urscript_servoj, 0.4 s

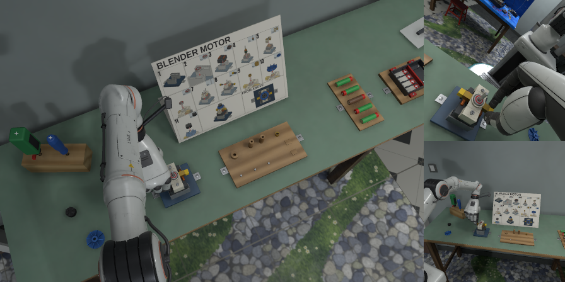R joints -4 54 59 -139 -130 37, 637 -6 904, -1 1 -100, -97 -25 0, 0, tips 22 52 176, 23 82 178, 9 64 89, -15 61 79, -31 60 72. Torso joints 527. Base. Camera 302 -98 1928, 39 -7 -92, -17 -99 0
servoj([-0.0632, 0.9450, 1.0324, -2.4271, -2.2667, 0.6381])
rq_move(255)
set_thumb([0.022, 0.052, 0.176])
set_index([0.023, 0.082, 0.178])
set_middle([0.009, 0.064, 0.089])
set_ring([-0.015, 0.061, 0.079])
set_little([-0.031, 0.060, 0.072])
set_torso([0.527])
set_base([0.000, 0.000, 0.0000])

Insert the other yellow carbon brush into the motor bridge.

servoj([-0.0634, 0.9446, 1.0325, -2.4285, -2.2659, 0.6377])
rq_move(249)
set_thumb([0.022, 0.049, 0.176])
set_index([0.022, 0.085, 0.178])
set_ring([-0.014, 0.060, 0.080])
set_little([-0.030, 0.059, 0.073])
set_base([0.000, 0.000, -0.0003])
